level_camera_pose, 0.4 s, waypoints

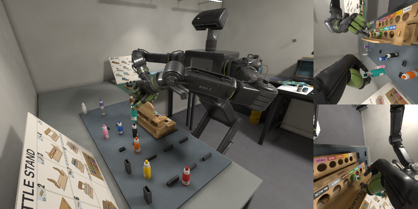R -46 308 719, -25 81 -53, 91 1 -40, 13, tips 15 27 124, 15 66 125, 7 45 65, -9 41 59, -22 41 53. L -96 263 553, -69 70 -17, 24 0 -97, 5, tips 15 -32 124, 16 -61 125, 7 -45 62, -10 -42 56, -22 -42 51. Base. Camera 1283, -1 42 91, 100 1 0
R488577430475581447591501460013t500500500i500500500m500500500r500500500l500500500 L476566388431570483524500403005t500500500i500500500m500500500r500500500l500500500 B500500500

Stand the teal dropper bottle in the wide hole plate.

R476577459476581447591501460012m500498508r499500505l500498506 L491551414430571492511500401000t502488496i502511497
